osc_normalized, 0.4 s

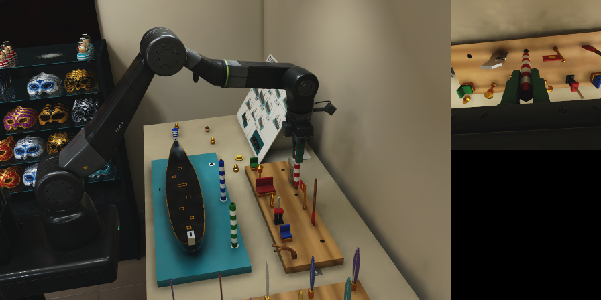R 718 24 157, 0 0 -100, -1 -100 0, 15. Base. Camera 353 -1007 805, 13 86 -50, 98 -18 -5

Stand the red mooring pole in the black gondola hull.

[-0.335, 0.203, 0.261, 0.000, 0.000, 0.000, 1.00, 0.000, 0.000, 0.000]
